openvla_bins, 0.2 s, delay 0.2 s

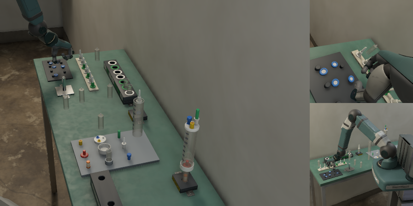R -413 -184 1917, -8 81 58, 76 -33 56, 14, tips 17 27 106, 17 67 108, 6 43 74. Base. Camera 980, 6 -83 -56

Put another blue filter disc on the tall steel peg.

128 128 127 127 127 128 36 128 128 128 128 128 128 128 128 128 128 128 128
